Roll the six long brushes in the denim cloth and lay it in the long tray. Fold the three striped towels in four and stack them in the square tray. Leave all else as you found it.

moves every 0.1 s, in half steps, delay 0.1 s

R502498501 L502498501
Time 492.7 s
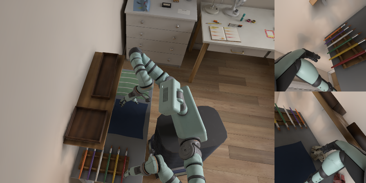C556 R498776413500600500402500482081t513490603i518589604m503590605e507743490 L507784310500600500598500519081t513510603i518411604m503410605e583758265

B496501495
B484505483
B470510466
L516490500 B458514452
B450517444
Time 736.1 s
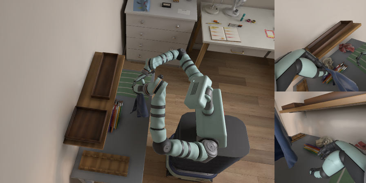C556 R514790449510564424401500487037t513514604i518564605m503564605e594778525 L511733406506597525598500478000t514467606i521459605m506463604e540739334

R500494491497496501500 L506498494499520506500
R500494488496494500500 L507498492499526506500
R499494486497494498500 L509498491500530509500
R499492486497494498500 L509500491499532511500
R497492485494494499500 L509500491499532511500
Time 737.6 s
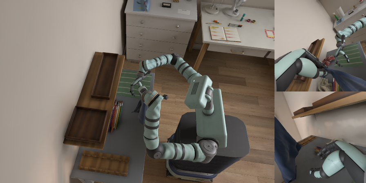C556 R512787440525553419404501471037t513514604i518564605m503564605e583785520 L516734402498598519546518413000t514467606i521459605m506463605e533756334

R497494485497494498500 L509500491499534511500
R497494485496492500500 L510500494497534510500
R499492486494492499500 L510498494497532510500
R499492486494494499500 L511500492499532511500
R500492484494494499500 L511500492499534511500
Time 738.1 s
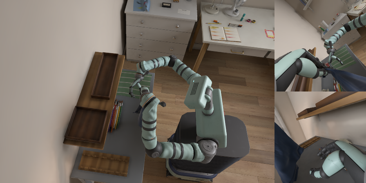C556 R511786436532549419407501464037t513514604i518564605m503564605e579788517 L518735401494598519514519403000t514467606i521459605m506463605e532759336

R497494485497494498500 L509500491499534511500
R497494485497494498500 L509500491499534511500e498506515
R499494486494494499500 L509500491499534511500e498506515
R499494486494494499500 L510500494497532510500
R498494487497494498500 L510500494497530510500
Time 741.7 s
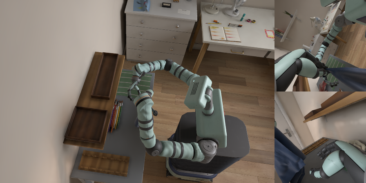C556 R509785429543541419412500453037t513514604i518564605m503564605e571792511 L522736399487597521457514411000t514467606i521459605m506462605e532758338

R510502462500492500500
R511502460500490500500
R512504458500490500500
R512504461500492500500
R514506462500494500500
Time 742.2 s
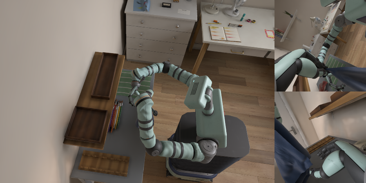C556 R512786420549541423416500446037t513514604i518564605m503564605e567794506 L522736398487597521457514411000t514467606i521459605m506462605e532758338

R519510465
R522512469
R519510474
R515506481
R509502489
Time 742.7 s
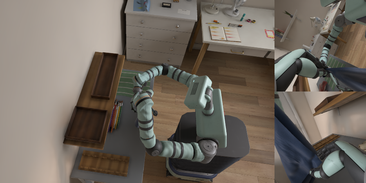C556 R516790411551540424417500444037t513514604i518564605m503564605e565796503 L522736398487597521457514411000t514467606i521459605m506462605e532758338

hold
hold
R503496499
hold
hold
Rt500503500i500498500m500497500
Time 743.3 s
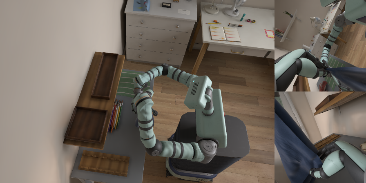C556 R517790410551540424417500444037t513515604i518564605m503564605e565797503 L522736398487597521457514411000t514467606i521459605m506462605e532758338

Rt500506500i500496500m500495500
Rt500505500i500496500m500495500
Rt500504500i500496500m500495500
Rt500504500i500496500m500495500
Ri500496500m500495500
Rt500504500i500496500m500494500
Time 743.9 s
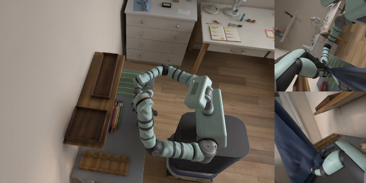C556 R517790410551540424417500444024t513521604i518558605m503556605e565797503 L522736398487597521457514411000t514467606i521459605m506462605e532758338

Rt500504500i500496500m500494500
Ri500496500m500494500
Rt499504500i500496500m500494500
Rt499504500i500496500m500494500
Rt500504500i500496500m500494499
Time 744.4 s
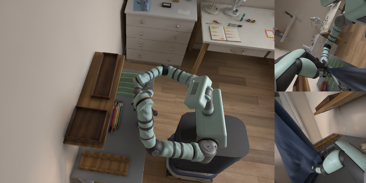C556 R517790410551540424417500444012t513526604i518552605m503548606e565797503 L522736398487597521457514411000t514467606i521459605m506462605e532758338

Rt500504500i500496500m500495499
Rt500504500i500496500m500497500
Rt500504500i500496500m500498500
Rt500505500i500495500m500495500
Rt500505500i500495500
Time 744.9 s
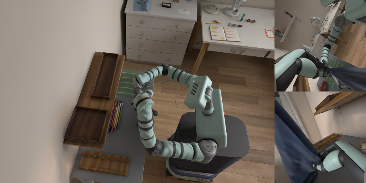C556 R517790410551540424417500444000t513531604i518547605m503542605e565797503 L522736398487597521457514411000t514467606i521459605m506462605e532758338

Rt500505500i500495500
Rt500506500i500495499
Rt500508499i500494498
Rt500507499i500497499
Rt501511496i499493498m501495498
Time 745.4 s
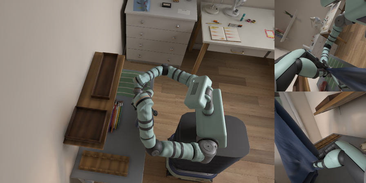C556 R517790410551540424417500444000t513533606i519543606m503540606e565797503 L522736398487597521457514411000t514467606i521459605m506462605e532758338

Rt501519493i498488495m501493496
Rt502522492i498485494m501492496
Rt502522492
Rm502493496
Ri501486494
hold
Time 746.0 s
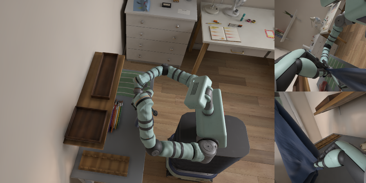C556 R517790410551540424417500444000t511534606i514543605m502539606e565797503 L522736398487597521457514411000t514467606i521459605m506462605e532758338

hold
hold
hold
hold
hold
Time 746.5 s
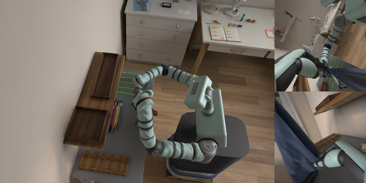C556 R517790410551540424417500444000t512534606i516543606m503539606e565797503 L522736398487597521457514411000t514467606i521459605m506462605e532758338

hold
hold
hold
hold
hold
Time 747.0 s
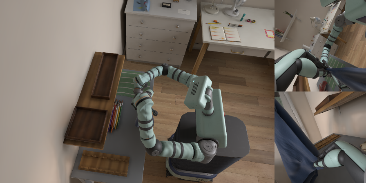C556 R517790410551540424417500444000t512534606i516543606m503539606e565797503 L522736398487597521457514411000t514467606i521459605m506462605e532758338

hold
hold
hold
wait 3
R505494503503500502500 L503500495501496498500
R510490508507502504500 L505502491499488497500
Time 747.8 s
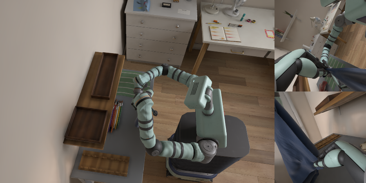C556 R517790410551541424417500444000t512534606i516543606m503539606e565797503 L522736398487597521458514411000t514467606i521459605m506462605e532758338

R512484511510506506500 L507504488497480496500
R516478516514508508500 L508506486497474496500
R518476521517510510500 L507508483498470495500
R519476524519510511500 L507510483497468494500
R520474522519510511500 L507510483497468494500
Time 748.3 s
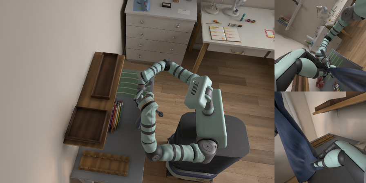C556 R520786414543553427413501450000t512534606i516543606m503539606e568789509 L523739395487598516479513403000t514467606i521459605m506463605e532760332

R520474522517510510500 L508510482497468494500e501508478
R520476522518510508500 L508510482497466494500
R520476522520510509500 L507510483497466494500
R518474521519510511500 L507510483497466494500
R519472520517508510500 L509510484496466495500
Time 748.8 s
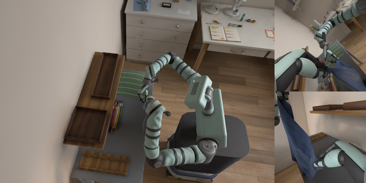C556 R524781421530569434409501459000t512534606i516543606m503539606e575777515 L524743390489599509512510401000t514467606i521459605m506463605e533761324

R522472519518508508500 L510512485497468494500
R522472519520510509500 L510512485498468495500
R521472516521510507500 L510512485499466493500
R522470514522508505500 L511512483502466492500e509498475
R522470514524508506500 L513512484504468493500
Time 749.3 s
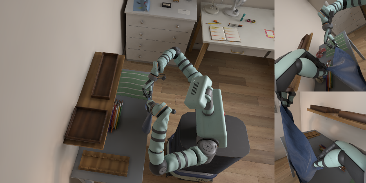C556 R530774427518583448405501468000t512534606i516543606m503539606e581764517 L527747386493600504546507411000t514467606i521459605m506463605e537758313

R521470512524510506500 L512514486504468493500
R524468511522510505500 L513514489502466492500
R524468511522508505500 L516514488502466492500
R524468511522508505500 L516514488504468493500
R524468511522508505500 L513514489504468493500
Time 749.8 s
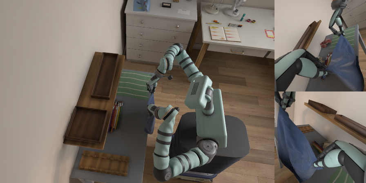C556 R535766431509594466403501477000t513534606i516543606m503538606e582753515 L530752383499600506572505430000t514467606i521459605m506463605e542754305

R522470510522508505500 L513514489502466492500e511488483
R522470510523510504500 L514514487502466492500
R522472510522508505500 L513512489501470494500
R520474509520508504500 L514510492503474495500
R515480506514506503500 L511508492503478495500
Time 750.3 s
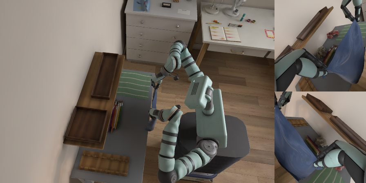C556 R540760435503599483401500485000t513534606i516543606m503538606e583745512 L533756380503600508588502453000t514467606i521459605m506463605e546750301

R511484504510504503500 L507506495502484497500
R505490503506502501500
L503498499
hold
hold
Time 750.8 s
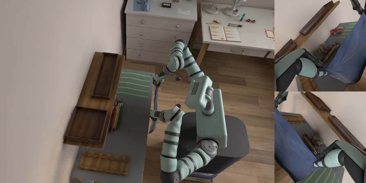C556 R541758436501599490401500487000t513534606i516543606m503538605e584741510 L534758379504599510592500461000t514467606i521459605m506463605e548748300

hold
hold
hold
R503498499 L502498501
L503498502
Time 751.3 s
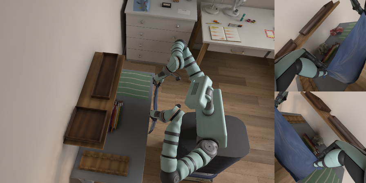C556 R542758436501599490401500487000t513534606i516543606m503538605e584741510 L534758380504599510592500461000t514467606i521459605m506463605e548748300

hold
L503496499
hold
R503496499
hold
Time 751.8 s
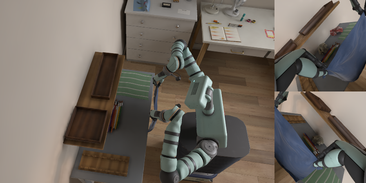C556 R542758436501599490401500487000t513534606i516543606m503538605e584741510 L534758380504599510592500461000t514467606i521459605m506463605e547748300

hold
hold
hold
hold
hold
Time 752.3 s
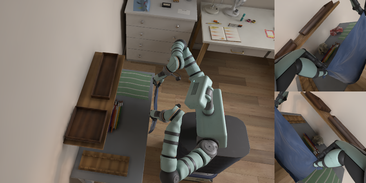C556 R542758436501599490401500487000t513534606i516543606m503538605e584741510 L534758380504599510592500461000t514467606i521459605m506463605e548748300

hold
hold
hold
hold
hold
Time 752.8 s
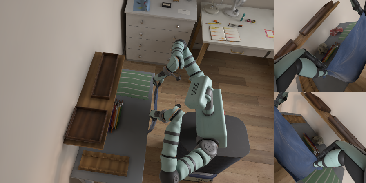C556 R542758436501599490401500487000t513534606i516543606m503538605e584741510 L534758380504599510592500461000t514467606i521459605m506463605e548748300

hold
hold
hold
hold
hold
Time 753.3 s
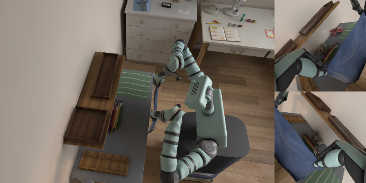C556 R542758436501599490401500487000t513534606i516543606m503538605e584741510 L534758380504599510592500461000t514467606i521459605m506463605e547748300

hold
hold
R505508498 L504508497
R508522498500498500500 L507520495500502500500
R510534494500494500500 L509534491500506500500
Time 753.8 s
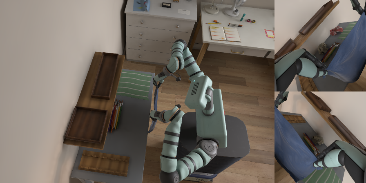C556 R542759436501599490401500487000t513534606i516543606m503538606e584742510 L534759379504599510592500461000t514467606i521459605m506463605e548748299

R510544494500492500500 L510544490500506500500e494540483
R509550496501494498500e497518505 L509550489499506497500e494544485
R506552497500496496500e497522510 L505552491497504496500
R505552496499498493500e492524507 L505552496497502494500
R501554498500500491500e484528500 L503554499496500491500
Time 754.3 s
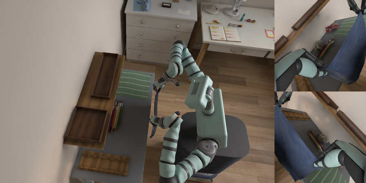C556 R544773434504599490402502482000t513534606i516543606m503538606e584746513 L536773377506599509590498456000t514467606i521459605m506463605e547757295

R497550501502500492500 L497550501496500491500
R495552502503500490500 L493552501496500491500
R488550500502502492500 L487550502495498493500
R481548501502504492500 L480548503497496494500
R473542503502506492500 L472542505496494495500
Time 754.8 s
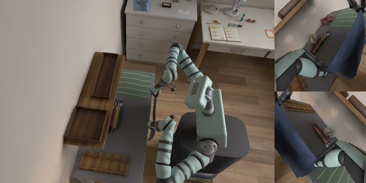C556 R541788435512599492402511483000t513534606i516543606m503538606e580753514 L534788377514599505590489457000t514467606i521459605m506463605e545766295

R466540504501508494500 L465538506496492495500
R462536506502508497500 L462536506497492496500
R462536506503506495500 L463536505497492496500
R461534504503508495500 L463536505496494495500
R461536504502508497500 L463536505496494495500e488540518
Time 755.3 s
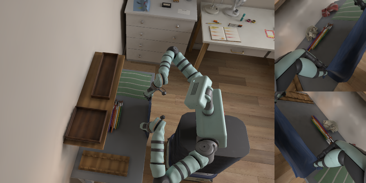C556 R531799436518598493402518490000t513534606i516543606m503538605e574759512 L524799379519598502592483464000t514467606i521459605m506463605e542773297

R462536506502506497500 L462534506497492496500
R462534506503508495500 L460534505497492496500
R461534504503508495500 L460534505497492496500
R459532505502508497500 L460532505497492496500
R458528506502506497500 L458528506496494495500
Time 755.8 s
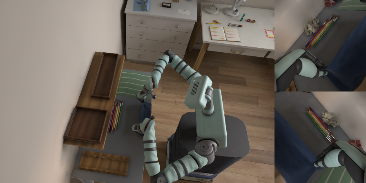C556 R520810438523597493403523497000t513534606i516543606m503538605e568766508 L512810380524597501593477471000t514467606i521459605m506463605e539782302

R453522506503506495500 L453522506496494495500
R450516507501506494500 L450516507496494495500
R449512506501506494500 L449514506497494496500
R449510506503506495500 L448510508497494496500e486520538
R449510506503504495500 L448508508497496496500
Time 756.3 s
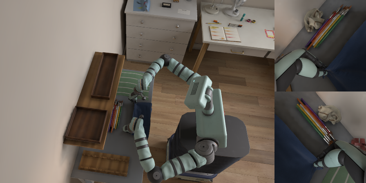C556 R506816439529595493404529503000t513534606i516543606m503538605e562770503 L499816382530595499593471477000t514467606i521459605m506463605e536785309

R448508508502504497500 L448508508496496495500
R450506507502504497500 L450506507496494495500
R460506505502504497500 L462504506
R473504503501504498500 L475502504498498499500
R488498500 L487500502
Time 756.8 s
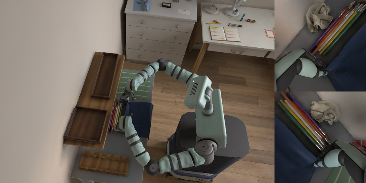C556 R493819441534594494406534507000t513534606i516543606m503538605e556773494 L486819384535594497592466482000t514467606i521459605m506463605e533787320

R498496499
hold
hold
hold
hold
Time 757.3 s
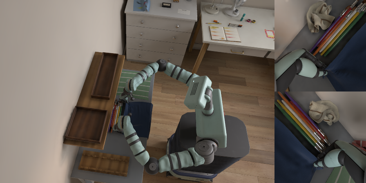C556 R492819441534594494406534508000t513534606i516543606m503538605e555773493 L484819384535594497592465482000t514467606i521459605m506463605e532787321

hold
hold
hold
hold
hold
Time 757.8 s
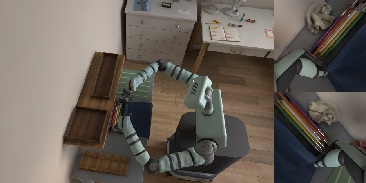C556 R492819441533594494406534508000t513534606i516543606m503538605e555773493 L484819384535594497592465482000t514467606i521459605m506463605e532787321

hold
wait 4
R503498502 L502498497
R504500505 L501500494
R503502506 L501500494
R502502505 L503500495
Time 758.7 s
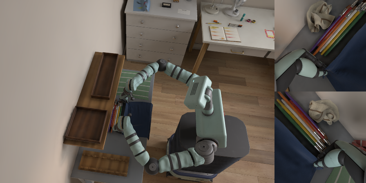C556 R492819442533594494406534508000t513534606i516543606m503538605e555774494 L484819384535594497592465482000t514467606i521459605m506463605e533787321

hold
hold
L501496498
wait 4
Rt501514495i501492497m501499498 Lt500485494i496507497m498501499
Rt500501498i501503500m500508500 Lt499497498i497497500m498493500
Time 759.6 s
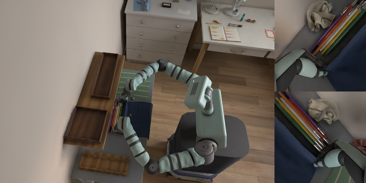C556 R492820443534594494406534508000t513534606i516543606m503538605e555774494 L484820383535594497592465482000t514467606i521459605m506463605e533788320

Rt500492498i501510500m500512499 Lt498505499i498490501m499487501
Rt499490498i500513500m500514500 Lt499507499i498488500m499485501
Rt499489499i500510499m501511500 Lt500507499i498487499m499488501
Rt500495500i500504500m501505501 Lt500504500i499494499m500495500
Lt500501500i500499500m500499500
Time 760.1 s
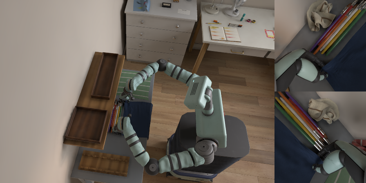C556 R492820443534594494406534508016t512525604i518555605m503553605e555774494 L484820383535594497592465482013t513473604i518447605m503447605e533788320

Ri500498500 Lm500501500
hold
Lm500501500
hold
R503494499
R503486502500500504500 L503486499502500505500
R503474504501500510500 L503474499503500511500
R505462507501496514500 L503462502502498517500
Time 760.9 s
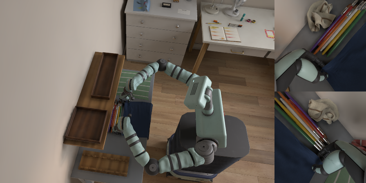C556 R492819443532594494406533508016t513525604i518553605m504554606e556774495 L484819383533594497593467482013t513473604i518448605m503448605e533787320

R507458513501490519500 L504458509504498523500
R509466521501482519500 L505464523503498524500
R511476526501474514500 L506474538503498524500
R511482529502470513500 L508480543502496526500
R510482531501470514500 L508482543502496526500
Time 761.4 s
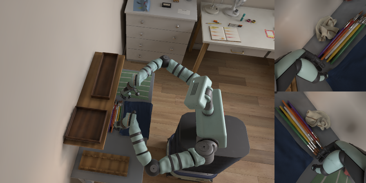C556 R493811447518598498402518495016t513525604i518553605m504554606e561772502 L484811388514599500598487483013t513473604i518448605m503448605e533785319

R512484532501470514500 L507482545502496526500
R513486530500470512500 L508486543502496526500
R511488526499468511500 L508494543503498524500
R508492523497468510500 L505502541504500523500
R509496521496468507500 L505508541504500523500
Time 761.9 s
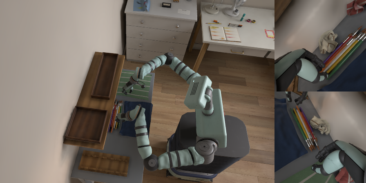C556 R495808456505600502406506467016t513525604i518553605m504554606e570774511 L485808400489599501599511487013t513473604i518448605m503448605e531785326

R510496519494468506500 L505510541504500523500
R508496518494468506500 L505510541504500523500
R507496520496468507500 L505510541503500520500
R507496520496470507500 L504512539503500520500
R509498517496472507500 L504510534503500520500
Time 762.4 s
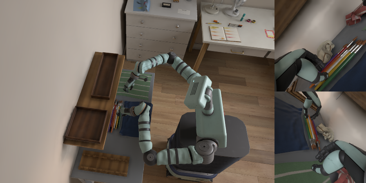C556 R497807462499600498420498440016t513525604i518553605m504554606e576778516 L484811412470595504594531487013t513473604i518448605m503448605e531790334

R507498513497478505500 L503506527503500515500
R505496507498484503500 L504504518501500510500
L502500508502500505500
hold
hold
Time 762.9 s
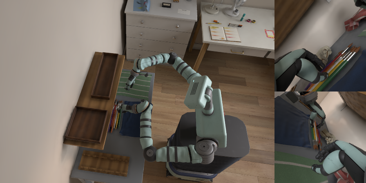C556 R498807465495600495432493427016t513525604i518553605m504554606e578781517 L484813419458591505590542488013t513473604i518448605m503448605e532794340

hold
hold
L502496497
L500496496
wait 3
L501506498500496496500
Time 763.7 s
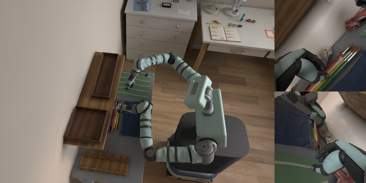C556 R498807465495600495432493427016t513525604i518553605m504554606e578781517 L484813419458591506590542488013t513473604i518448605m503448605e532794339

L501514498499494493500
L500520500500492491500
L500522500500492491500
L500520500
L501516498
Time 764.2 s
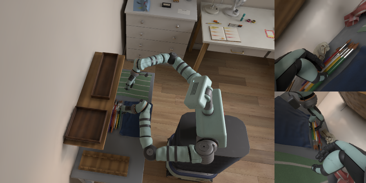C556 R498807465495600495432493427016t513525604i518553605m504554606e578781517 L484818419464593503593536493013t513473604i518448605m503448605e532796342

L502508497
hold
hold
L503498499t500498500i500503500m500503500
Lt500496500i500505500m500505500
